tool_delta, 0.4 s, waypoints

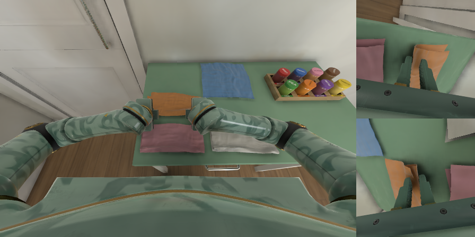R 71 440 266, 0 82 57, 1 57 -82, 16. L -117 442 264, -1 82 58, -2 -58 82, 16. Base. Head 0 62. Camera 1284, 0 88 47, 100 0 0

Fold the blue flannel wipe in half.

R500510480500500500504 L499490480500500500503 B500500500
